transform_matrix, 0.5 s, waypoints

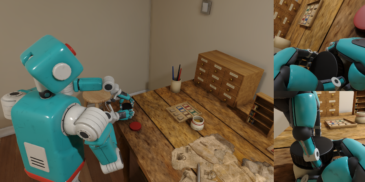R 409 -117 781, 86 18 -48, 28 -95 15, 51, tips 13 1 82, 12 62 83, 2 62 82, -8 60 80, -18 58 72. L 411 -115 807, 0 1 -100, -50 86 1, 46, tips 23 -7 82, 14 -64 83, 1 -62 83, -7 -59 80, -18 -60 72. Camera -308 -426 1403, 80 28 -54, 32 -95 -1
right matrix: 0.434 0.277 0.857 0.409 0.260 -0.949 0.176 -0.117 0.863 0.147 -0.484 0.781; gripper: 0.051; thumb: 0.013 0.001 0.082; index: 0.012 0.062 0.083; middle: 0.002 0.062 0.082; ring: -0.008 0.060 0.080; little: -0.018 0.058 0.072
left matrix: -0.864 -0.504 -0.003 0.411 -0.504 0.864 0.005 -0.115 0.000 0.006 -1.000 0.807; gripper: 0.046; thumb: 0.023 -0.007 0.082; index: 0.014 -0.064 0.083; middle: 0.001 -0.062 0.083; ring: -0.007 -0.059 0.080; little: -0.018 -0.060 0.072

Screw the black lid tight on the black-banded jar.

right matrix: 0.429 0.301 0.852 0.409 0.268 -0.943 0.199 -0.116 0.863 0.143 -0.485 0.780; gripper: 0.037; thumb: 0.001 0.030 0.076; index: 0.016 0.043 0.083; middle: 0.005 0.052 0.082; ring: -0.006 0.054 0.080; little: -0.024 0.058 0.072
left matrix: -0.781 -0.624 0.003 0.409 -0.624 0.781 0.007 -0.115 -0.007 0.004 -1.000 0.808; gripper: 0.048; thumb: 0.024 -0.005 0.082; index: 0.013 -0.066 0.083; middle: 0.000 -0.065 0.083; ring: -0.007 -0.061 0.081; little: -0.018 -0.062 0.071
